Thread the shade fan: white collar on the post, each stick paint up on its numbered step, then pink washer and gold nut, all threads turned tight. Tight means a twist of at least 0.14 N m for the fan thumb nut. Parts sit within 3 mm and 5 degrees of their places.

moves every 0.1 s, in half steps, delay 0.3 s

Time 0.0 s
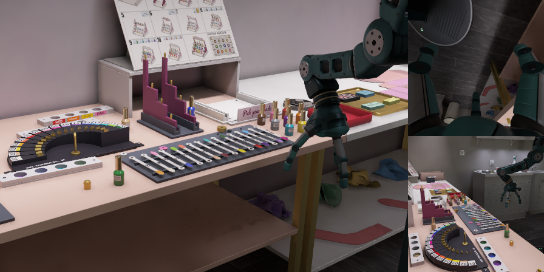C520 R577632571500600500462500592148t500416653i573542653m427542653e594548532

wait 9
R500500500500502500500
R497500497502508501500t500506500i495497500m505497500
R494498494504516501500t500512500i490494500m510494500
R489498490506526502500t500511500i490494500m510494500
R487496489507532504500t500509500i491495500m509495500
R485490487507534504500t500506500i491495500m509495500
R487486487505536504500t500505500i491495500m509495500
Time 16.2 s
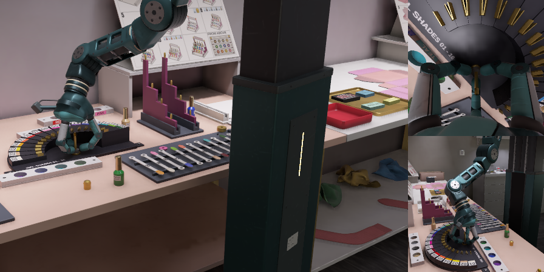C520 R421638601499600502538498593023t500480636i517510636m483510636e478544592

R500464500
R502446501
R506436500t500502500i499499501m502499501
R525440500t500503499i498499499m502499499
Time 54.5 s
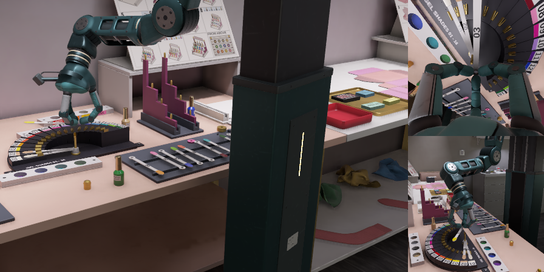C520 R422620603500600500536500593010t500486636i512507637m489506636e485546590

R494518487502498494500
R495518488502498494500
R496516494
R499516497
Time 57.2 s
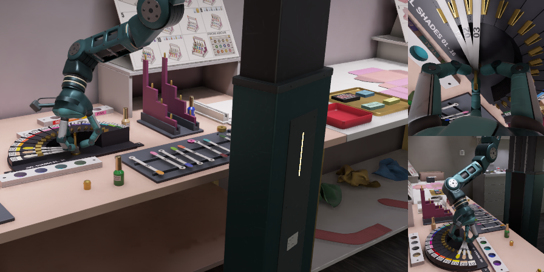C520 R422635601504600501534498594020t500482637i516509637m484509636e477544592

R539448496499498502500
R573470490
R594500482
R598522477499500502500
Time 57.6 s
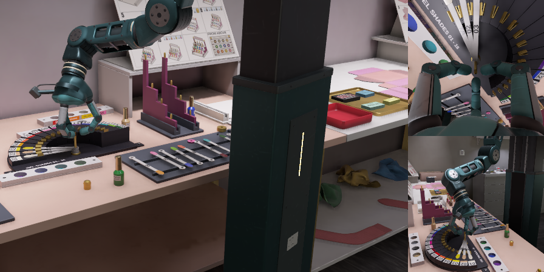C520 R423624601503600501534498594020t500482637i516509637m484509636e486547588

R597536472
R591542472499498502500
R581540476
R567534480499500502500
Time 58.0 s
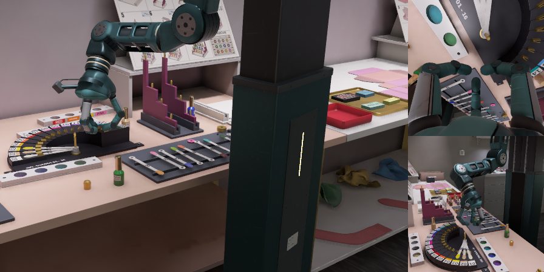C520 R439623598502600500534499594020t500482637i516509637m484509636e499550582

R545522485
R524512491500500500500
R509504497
hold
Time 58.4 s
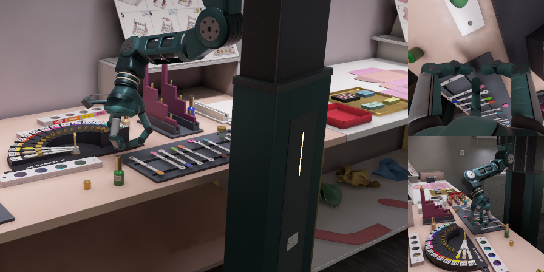C520 R457632592500600500533500594020t500482637i516509637m484509636e514549573

hold
hold
hold
hold
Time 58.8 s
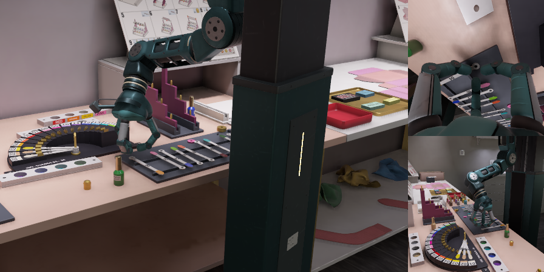C520 R459633591500600500533500594020t500482637i516509637m484509636e514549572

hold
R500512500
R500522500
R500522500
R498518499
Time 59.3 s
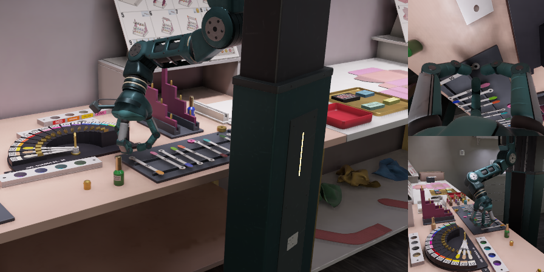C520 R459633591500600500533500594020t500482637i516509637m484509636e514549572

R498512499
R500506500
R500502500
hold
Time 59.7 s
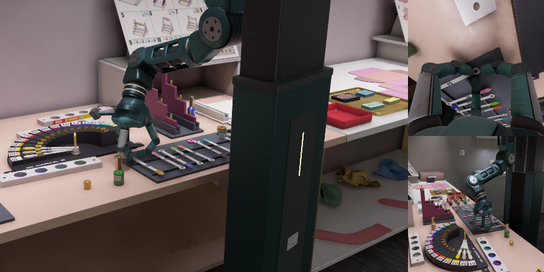C520 R459638591500600500533500594020t500482637i516509637m484509636e513550573

hold
Rt500503500i497499500m502499500
Rt500505500i496497500m504498500
Rt500505500
R500502500t500504500i496498500m504498500
Rt500502498i497498498m503499498
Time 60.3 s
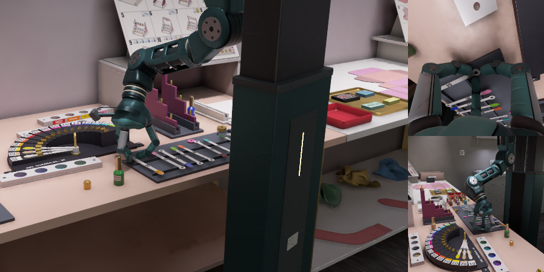C520 R459638591500600500533500594018t500483637i515509637m485509636e512550574

Rt500503498i495497497m504497497
hold
hold
R500494500
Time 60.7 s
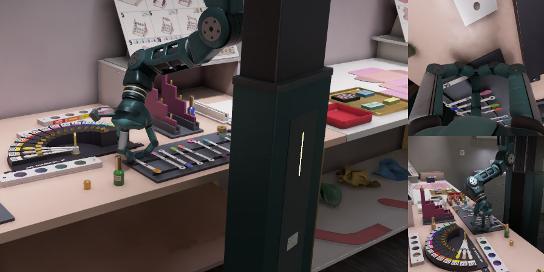C520 R459638591500600500533500594010t500487636i512507637m488507636e512550574

R500488500
R500478500500496500500
R499472502502490501500
R495478503501478503500
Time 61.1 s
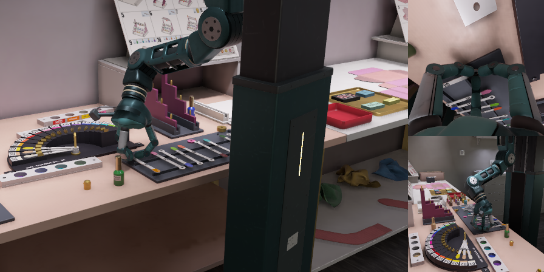C520 R459637591500600500533500594010t500487636i511507637m488507636e513550573

R492488504501466503500
R490494505502460501500
R492496506502460501500
R491496508502460501500
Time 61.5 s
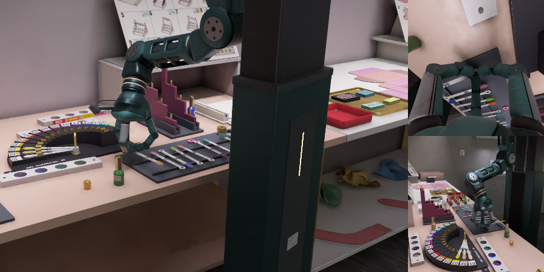C520 R458633592499600501519500598010t500487636i511507637m488507636e513550574

R492496506502460501500
R492496506502462501500
R494498506502462501500
R494496506502460501500
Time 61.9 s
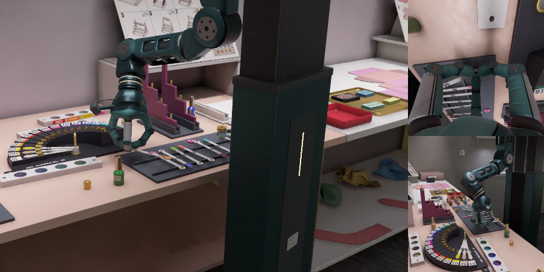C520 R457632593498600502493498600010t500487636i511507637m488507636e509550576

R492496506502460501500
R492496506504462501500
R494496506504462501500
R494496506504460501500
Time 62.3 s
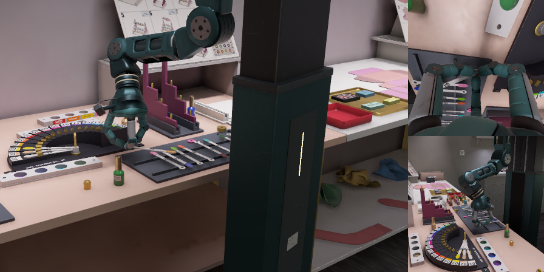C520 R455631594496600502465497594010t500487636i511507637m488507636e506550579

R494496506504460501500
R494498506506462502500
R493498508505462504500
R494498506505462504500
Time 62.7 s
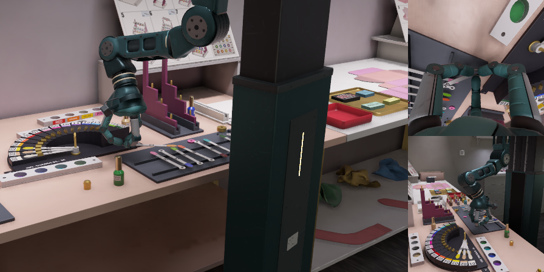C520 R454631595494600504440494580010t500487636i511507637m488507636e503550580

R494498506506460502500
R494498506506460502500
R494498506506462502500
R494496506508462502500
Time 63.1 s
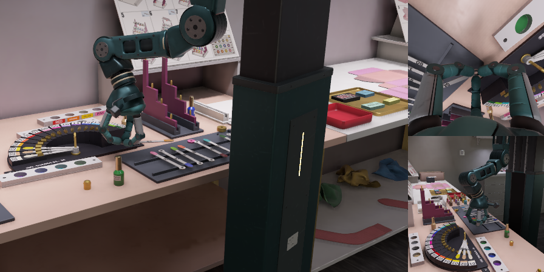C520 R452630597491599505421490560010t500487636i511507637m488507636e502550580

R494494506508462501500
R494492506508462501500
R494490506508462501500
R494486504508462501500
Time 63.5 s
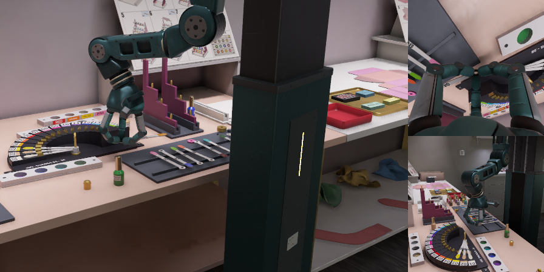C520 R451629598488599507406486531010t500487636i511507637m488507636e501550580

R492484504508462501500
R492482504511462499500
R492482504511462499500
R491480503509462497500
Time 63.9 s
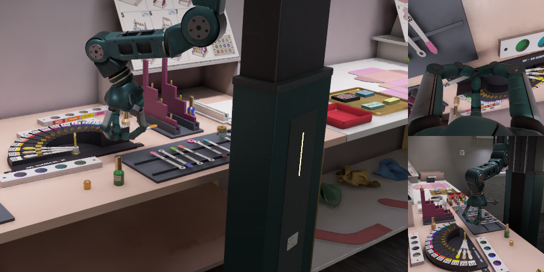C520 R450627599485599509401485507010t500487636i511507637m488507636e502550579

R488480505508462496500
R486482504508462496500
R487484502506462494500
R485486501504462493500
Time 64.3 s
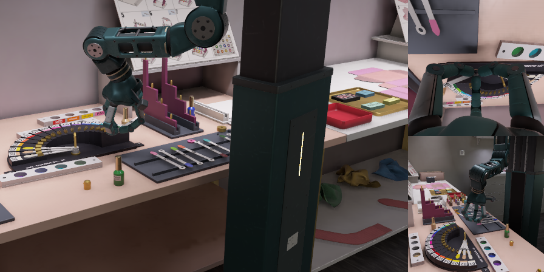C520 R448623600484598511403487478010t500487636i511507637m488507636e503550579

R481490500504462493500
R481492500503462490500
R479494500503462490500
R477496499501462492500
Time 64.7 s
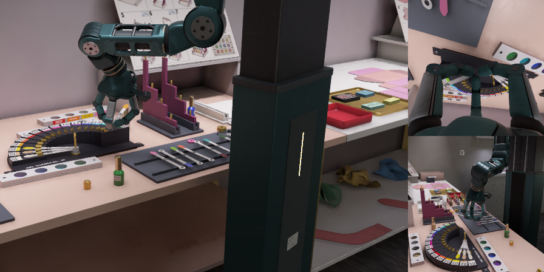C520 R444620601485598510414493449010t500487636i511507637m488507636e502550579

R479498500501462492500
R479498500501460492500
R479500500501460492500
R479500500500462494500
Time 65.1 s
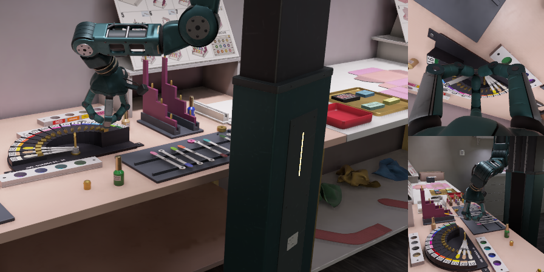C520 R440619601489599508429498430010t500487636i511507637m488507636e499550579

R479500500500462494500
R479500500499462496500
R479500500499460496500
R481498500501460496500
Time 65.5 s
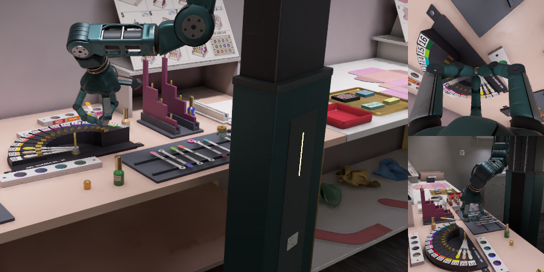C520 R436619601493600506451501413010t500487636i511507637m488507636e497549579

R480498502501462498500
R481498500501462498500
R481498500501462498500
R481498500501460498500
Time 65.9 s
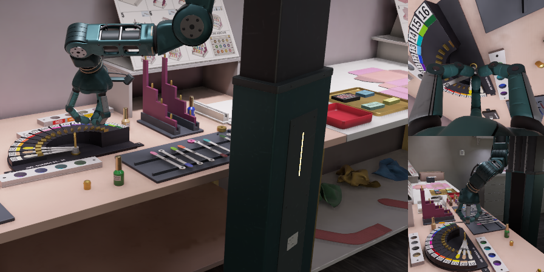C520 R432618601495600504479503402010t500487636i511507637m488507636e496549579

R479498501499460497500
R479500500499460497500
R479502500499462497500
R481506500499462496500
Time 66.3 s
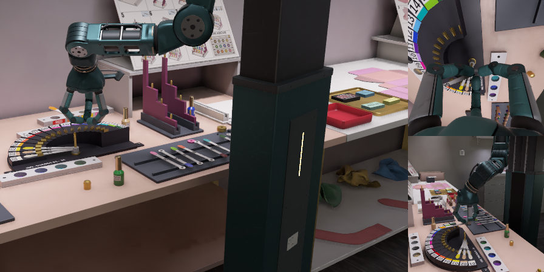C520 R427618601497600502511503401010t500487636i511507637m488507636e496549579

R481508500499464497500
R485510501499470497500
R489508501501478498500
R494504500500488500500
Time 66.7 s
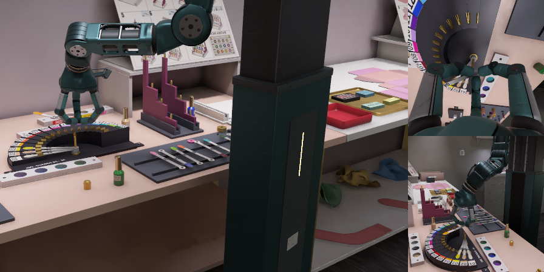C520 R424619601499600501535501406010t500487636i511507637m488507636e495549579

hold
hold
hold
hold
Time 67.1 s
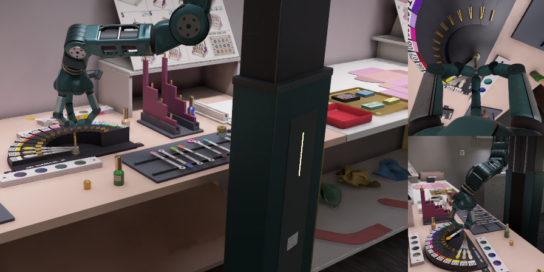C520 R422620601500600501547501412010t500487636i511507637m488507636e494549579

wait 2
R498514499500490494500
R498528499500482487500
R496528501499486489500
R498520499
R500514500t500502499i495497496m504496497
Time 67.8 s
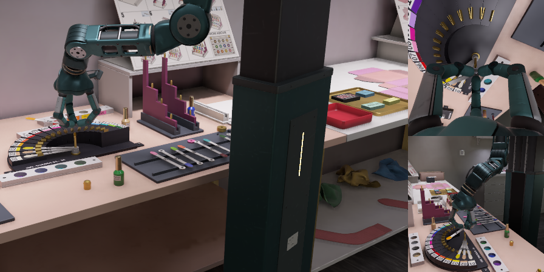C520 R422622601502600501551499414010t500487636i511507637m488507636e492549579

R500516500
R500522500
R500530500
R500536500m504496497
